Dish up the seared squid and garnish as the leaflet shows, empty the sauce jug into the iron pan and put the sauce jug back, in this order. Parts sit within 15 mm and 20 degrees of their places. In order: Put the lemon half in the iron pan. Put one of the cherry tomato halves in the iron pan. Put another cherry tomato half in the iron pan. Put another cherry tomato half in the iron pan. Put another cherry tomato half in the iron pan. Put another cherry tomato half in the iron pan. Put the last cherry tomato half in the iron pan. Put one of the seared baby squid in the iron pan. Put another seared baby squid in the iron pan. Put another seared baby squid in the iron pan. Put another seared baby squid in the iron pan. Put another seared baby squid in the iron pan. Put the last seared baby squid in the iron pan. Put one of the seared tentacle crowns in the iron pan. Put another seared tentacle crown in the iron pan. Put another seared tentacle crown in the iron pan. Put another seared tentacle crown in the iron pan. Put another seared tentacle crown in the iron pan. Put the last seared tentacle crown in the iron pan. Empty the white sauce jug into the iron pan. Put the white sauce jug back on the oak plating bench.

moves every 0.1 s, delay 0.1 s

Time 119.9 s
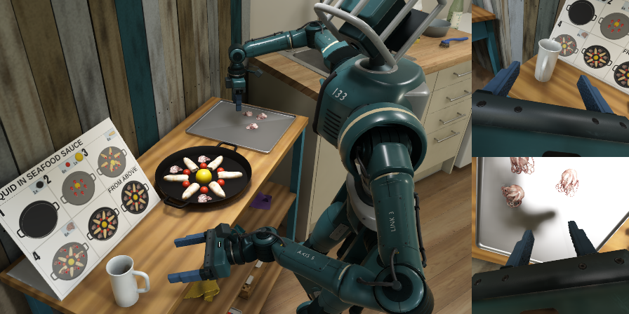C534 R505697635500600499517499402056e579625632 L462684418403526503503500600094e570651368

R524510537501498500500
R517514526501499500500
R509510514
hold
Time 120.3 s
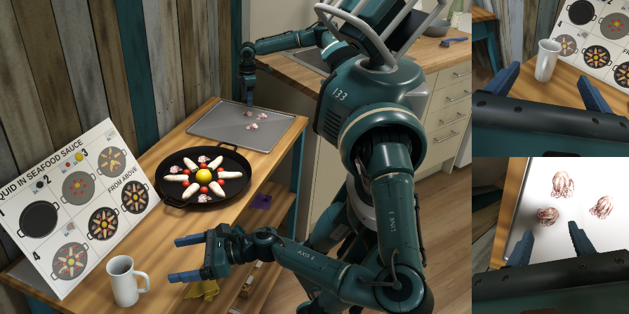C534 R512701648500600500519500402056e584625633 L462684418403526503503500600094e570651368

R500500500
hold
R500502500
R501512500500498500500
R501523499500496500500
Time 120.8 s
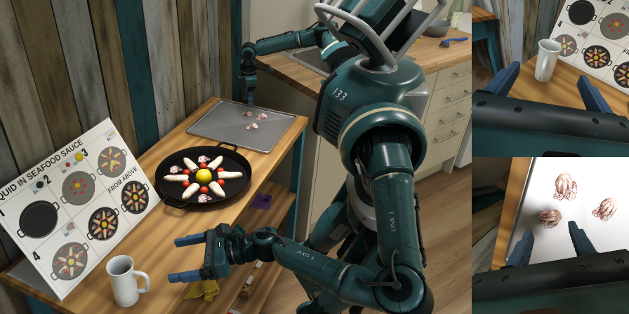C534 R513702648500600500520500402056e583625633 L462684418403526503503500600094e570651368

R501526499
R500524500
R500519500
R500513500
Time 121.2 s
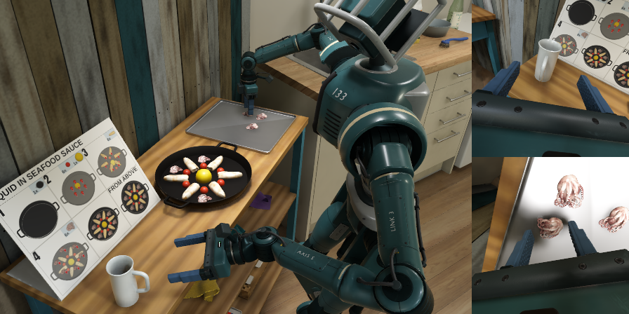C534 R513713647500600500523500403056e580626632 L462684418403526503503500600094e570651368

R500506500
hold
R500501500500500500480
hold
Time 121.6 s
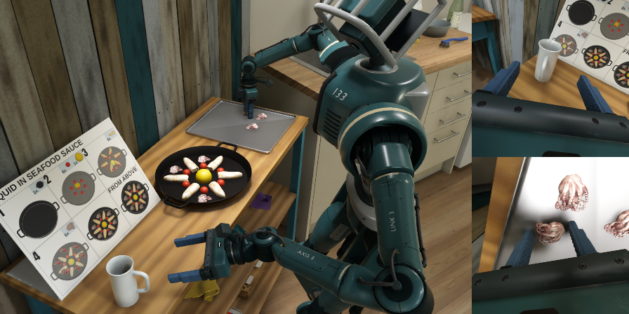C534 R513715647500600500523500403056e579627632 L462684418403526503503500600094e570651368

hold
hold
hold
hold
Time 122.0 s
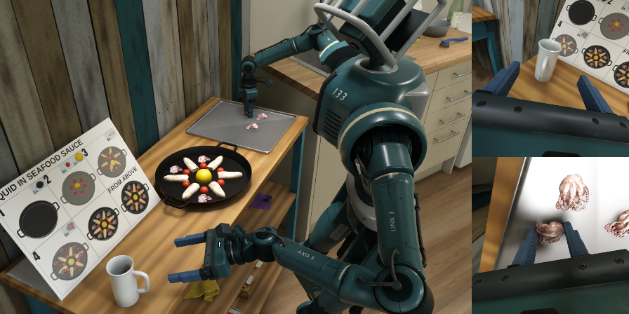C534 R513715647500600500523500403042e579627632 L462684418403526503503500600094e570651368

hold
R500487500
R499472497
R498461485500501500500
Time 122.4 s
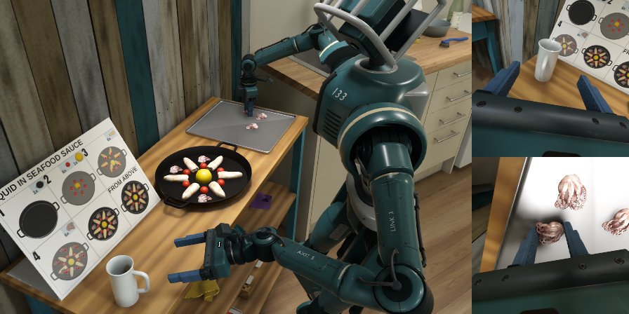C534 R513709647500600500523500403042e582626632 L462684418403526503503500600094e570651368

R496461471500503500500
R493471455500507499500
R492483444499510499500
R492493439500512500500
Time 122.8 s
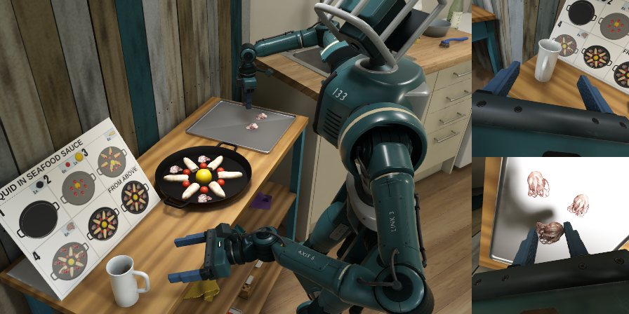C534 R510696629500600500514500401042e584625633 L462684418403526503503500600094e570651368

R492498438500514500500
R491500438499514500500
R491501438499514500500e470501498 Le499500500
R492501438499514499500
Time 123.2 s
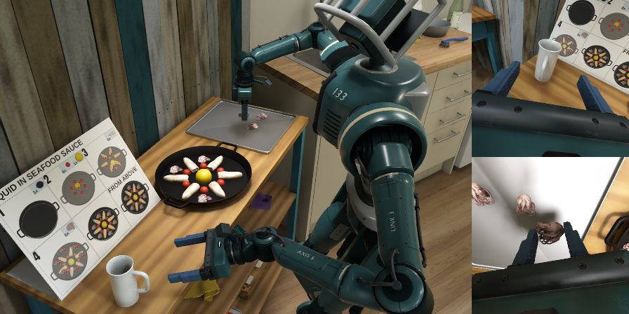C534 R507696606500600500496500400042e578626632 L462684418403526503503500600094e570651368

R491499438500514500500
R492501439500514500500
R491500438499514500500
R491500438499514500500e450500481
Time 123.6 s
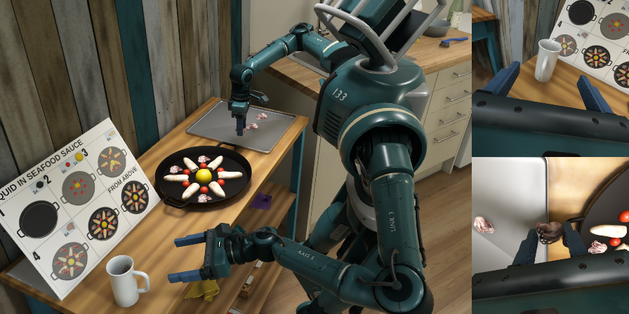C534 R503696575500600500473500404042e556626628 L462684418403526503503500600094e570651368

R491500438500514500500
R491500438500514500500
R492500439499514500500
R492503439499514500500
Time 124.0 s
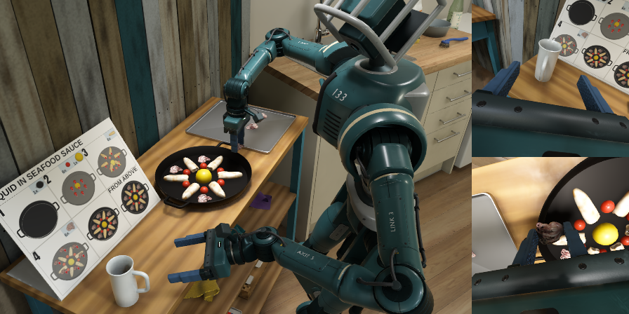C534 R500696548500600500453501411042e533628614 L462684418403526503503500600094e570651368

R491508441500513500500e457507456
R493520448500509500500
R494530459500505501500
R497534478
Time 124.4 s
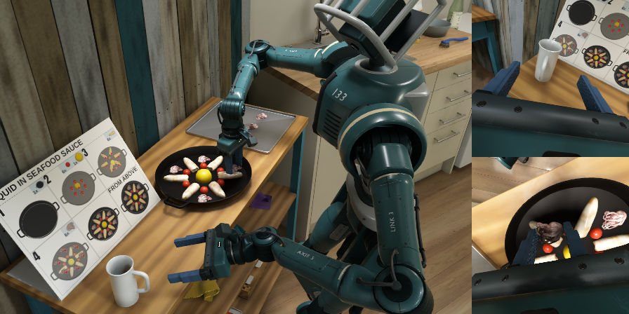C534 R497704525501600501442501419042e518633596 L462684418403526503503500600094e570651368

R499532493
R500524501
R499513501499500500511
R500505501
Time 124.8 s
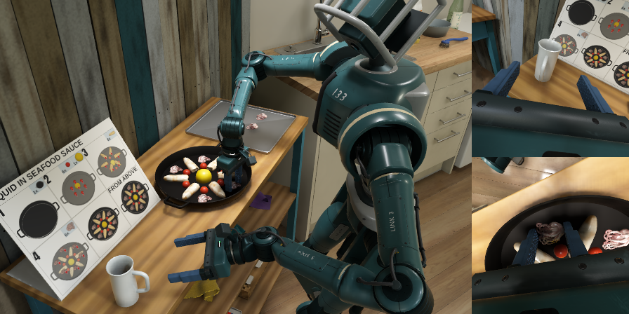C534 R497714523500600500441500419043e517639594 L462684418403526503503500600094e570651368

hold
hold
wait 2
R500486500
R500472503500499500500e500482506
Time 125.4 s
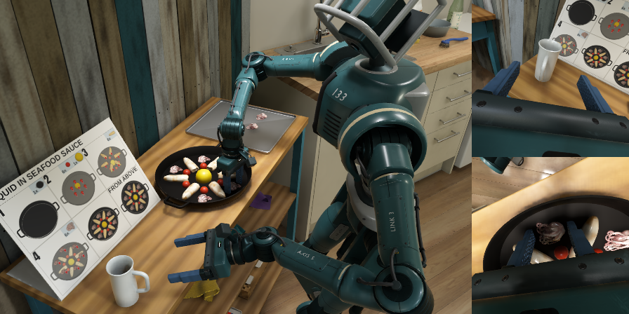C534 R497714524500600500441500419053e518638594 L462684418403526503503500600094e570651368

R502463515500496500500
R506461530500490500500
R509471543500478500500
R511484551500468500503
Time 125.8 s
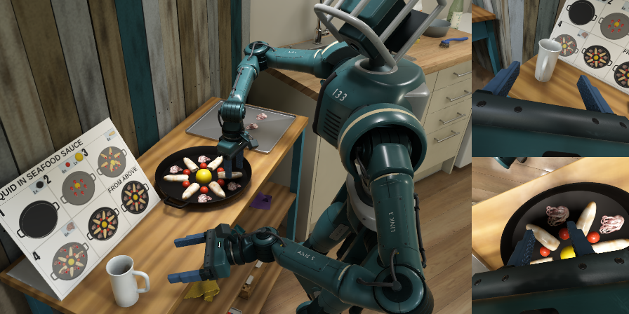C534 R499698533500600500451499413053e525629606 L462684418403526503503500600094e570651368

R511494554500463500500
R512499555500462499500
R512500555500462499500e546494531
R511500554500462500500e547492527
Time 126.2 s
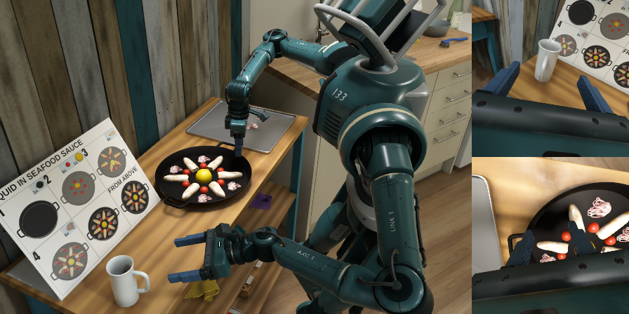C534 R503696556500600499503499400056e544626622 L462684418403526503503500600094e570651368

R511500554500461500500
R511501555501461500500
R511501554500461500500
R511500554500461500503
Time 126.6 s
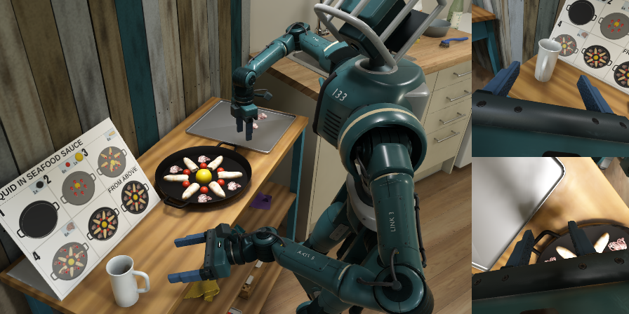C534 R508696580500600500557500418056e565625630 L462684418403526503503500600094e570651368

R512500555500461500500
R511501555501462500500
R511503554501464500500
R511505553500467500500
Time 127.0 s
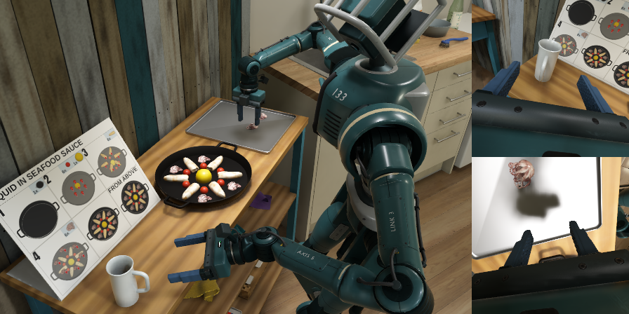C534 R513696604500600500592500462059e582625633 L462684418403526503503500600094e570651368

R509510544500479501500
R506514531501490501500
R503510516
hold
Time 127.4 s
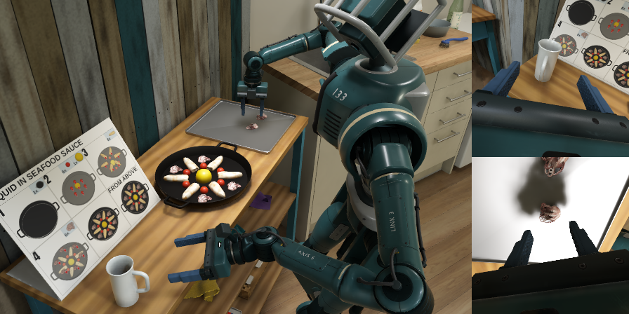C534 R516701621500600500599500488059e588625632 L462684418403526503503500600094e570651368

hold
hold
hold
R500512500500499500500
